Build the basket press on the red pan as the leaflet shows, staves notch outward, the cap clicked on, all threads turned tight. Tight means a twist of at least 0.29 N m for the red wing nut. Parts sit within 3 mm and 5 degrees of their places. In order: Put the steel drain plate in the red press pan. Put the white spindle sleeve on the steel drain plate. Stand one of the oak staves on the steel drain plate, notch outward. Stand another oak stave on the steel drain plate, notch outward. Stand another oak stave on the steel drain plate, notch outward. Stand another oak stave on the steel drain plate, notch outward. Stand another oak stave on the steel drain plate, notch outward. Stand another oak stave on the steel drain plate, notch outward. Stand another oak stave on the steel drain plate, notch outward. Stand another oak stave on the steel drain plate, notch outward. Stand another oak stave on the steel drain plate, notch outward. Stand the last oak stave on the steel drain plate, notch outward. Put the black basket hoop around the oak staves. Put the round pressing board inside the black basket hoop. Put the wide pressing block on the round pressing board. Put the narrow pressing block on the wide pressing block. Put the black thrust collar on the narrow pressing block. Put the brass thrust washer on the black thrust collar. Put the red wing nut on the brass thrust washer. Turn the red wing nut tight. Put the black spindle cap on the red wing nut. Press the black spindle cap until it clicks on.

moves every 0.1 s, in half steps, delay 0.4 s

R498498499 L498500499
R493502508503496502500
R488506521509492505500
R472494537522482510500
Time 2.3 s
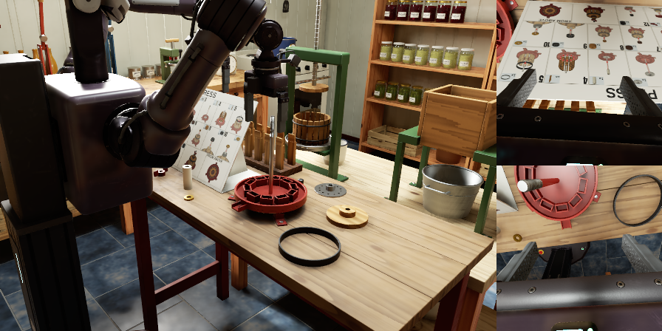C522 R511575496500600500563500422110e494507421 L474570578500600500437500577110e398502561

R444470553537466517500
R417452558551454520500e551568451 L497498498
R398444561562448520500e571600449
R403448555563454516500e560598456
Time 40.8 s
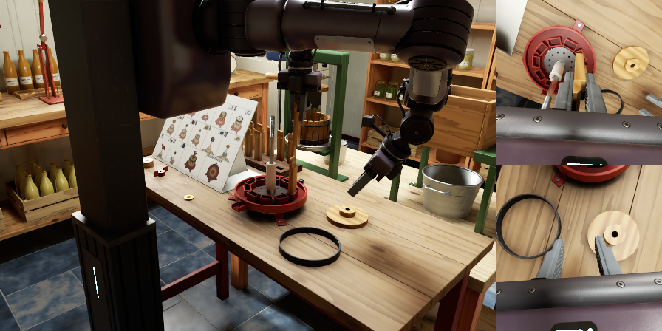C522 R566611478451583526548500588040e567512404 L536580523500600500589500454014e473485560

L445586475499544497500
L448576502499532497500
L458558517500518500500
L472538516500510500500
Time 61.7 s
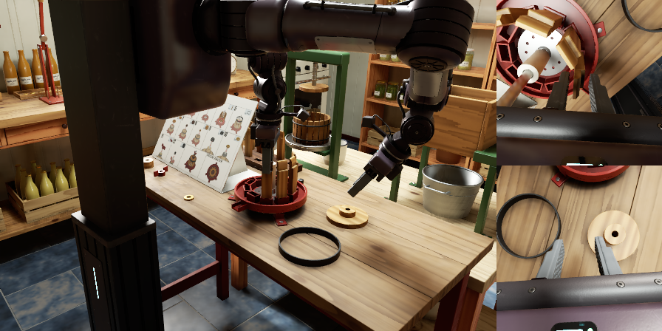C522 R566611478451583526548500588040e568512404 L514605501500600499480499402025e481495554

L555508613500526500500
L536512621500526500500e486496515
L521514623501524498500e482496519
L508514625501522498500e481504524
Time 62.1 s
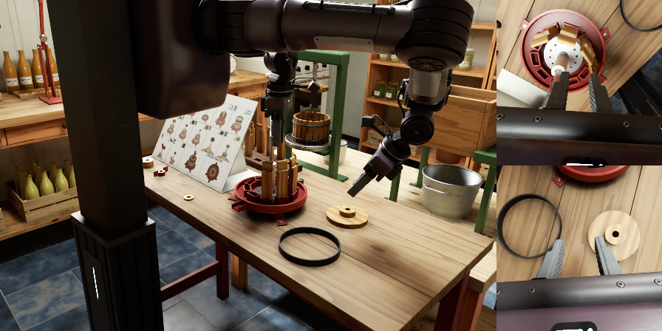C522 R566611478451583526548500588040e568512404 L523591509500600500468500405025e476486556

L498514626501520498500
L493514628501518498500e476526537
L488518627500518500500e475544543
L486520624500518500500e476554541
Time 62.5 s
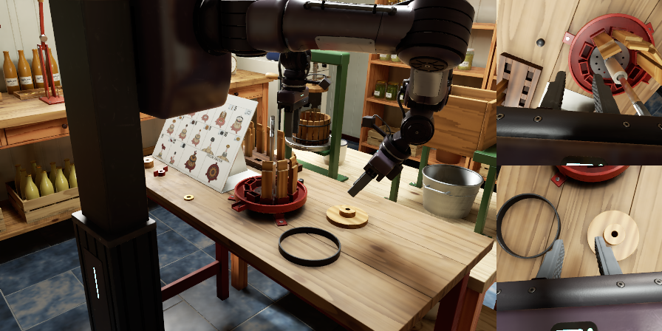C522 R566611478451583526548500588040e567512404 L533593536499600500451499413034e472484560

L484522618501518498500e484556532
L485524605501516498500e490552522
L486524584503514499500e502544508
L490520557502512501500e510534499
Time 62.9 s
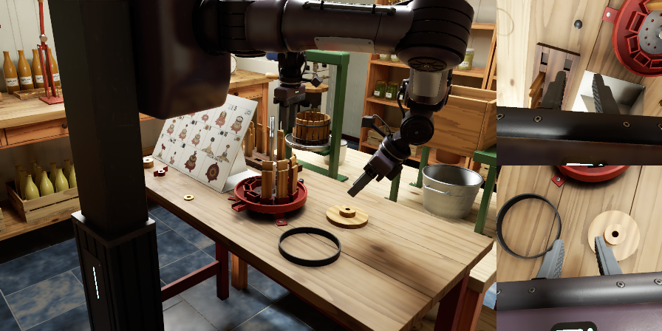C522 R566611478451583526548500588040e567512404 L532597564500600499438499421034e466489569

L494516534500510500500e512528495
L495512516501506498500e505522499
hold
hold
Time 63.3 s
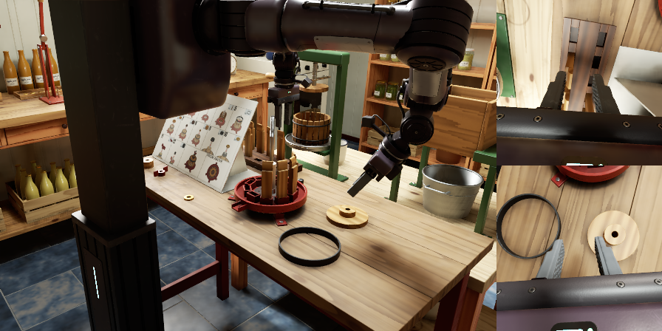C522 R566611478451583526548500588040e567512404 L530602588500600500429500429034e462500574

hold
hold
L499514497
L500534496
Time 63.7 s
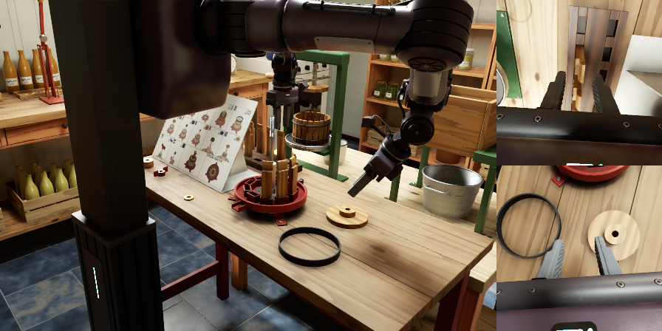C522 R566611478451583526548500588040e567512404 L529606592500600500426500433034e463503575

L499554497500502500500
L498564499e520556486
L496554500500500500500e516554488
L494534499500500500466
